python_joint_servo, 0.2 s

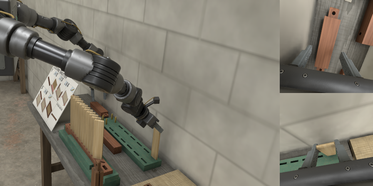R joints 76 30 -113 77 -15 -29 -69, 720 -213 199, 71 17 -69, 23 -97 0, 41. L joints 74 35 -125 52 -39 22 -137, 583 417 87, 3 -17 -98, -97 -23 1, 72. Torso joints 918. Base. Camera 214 -1238 790, 34 87 -35, 94 -33 10
right.servo_j([1.320, 0.523, -1.981, 1.351, -0.259, -0.507, -1.196])
right.gripper.move(0.041)
left.servo_j([1.292, 0.604, -2.185, 0.903, -0.683, 0.381, -2.395])
left.gripper.move(0.072)
torso.move(0.918)
base.move(0.000, 0.000, 0.000)

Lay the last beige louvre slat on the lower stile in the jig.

right.servo_j([1.319, 0.524, -1.981, 1.351, -0.258, -0.506, -1.197])
right.gripper.move(0.030)
left.servo_j([1.292, 0.603, -2.186, 0.901, -0.683, 0.382, -2.395])
